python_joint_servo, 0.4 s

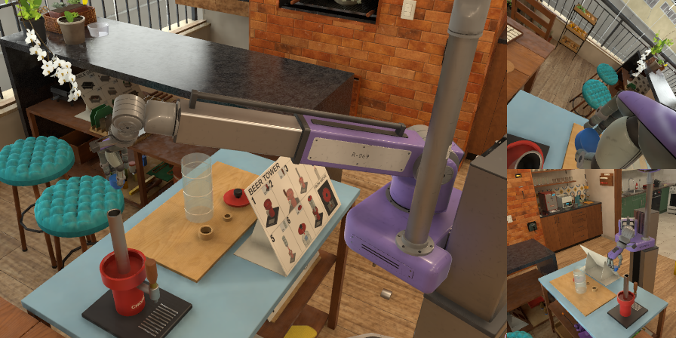R joints -55 104 260 -27 -85 55, 556 605 397, -8 -1 -100, 100 -3 -8, 28, tips 15 24 122, 22 67 123, 3 68 123, -12 59 119, -28 62 108. Torso joints 712. Base. Camera -422 1083 1096, 60 -59 -54, -70 -72 1
arm.servo_j([-0.964, 1.810, 0.260, -0.470, -1.489, 0.952])
arm.gripper.move(0.028)
arm.move_thumb(0.015, 0.024, 0.122)
arm.move_index(0.022, 0.067, 0.123)
arm.move_middle(0.003, 0.068, 0.123)
arm.move_ring(-0.012, 0.059, 0.119)
arm.move_little(-0.028, 0.062, 0.108)
torso.move(0.712)
base.move(0.000, 0.000, 0.000)

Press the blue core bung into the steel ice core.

arm.servo_j([-1.041, 1.796, 0.256, -0.431, -1.425, 0.852])
arm.gripper.move(0.014)
arm.move_thumb(0.017, 0.045, 0.115)
arm.move_index(0.021, 0.054, 0.120)
arm.move_middle(0.004, 0.057, 0.120)
